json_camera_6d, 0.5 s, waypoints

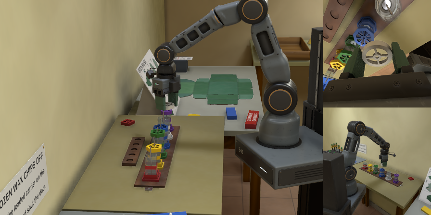R 19 -11 1944, 2 95 31, 68 -24 69, 54. Base. Camera 758, -3 -95 -31
{"arm": {"position": [0.019, -0.011, 1.944], "rotation": [-0.735, -0.192, 0.650, 0.678, -0.243, 0.694], "gripper": 0.054}, "base": [0.000, 0.000, 0.000]}

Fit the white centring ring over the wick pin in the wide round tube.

{"arm": {"position": [0.006, -0.007, 2.009], "rotation": [-0.624, -0.227, 0.748, 0.781, -0.220, 0.584], "gripper": 0.044}, "base": [0.000, 0.000, 0.000]}
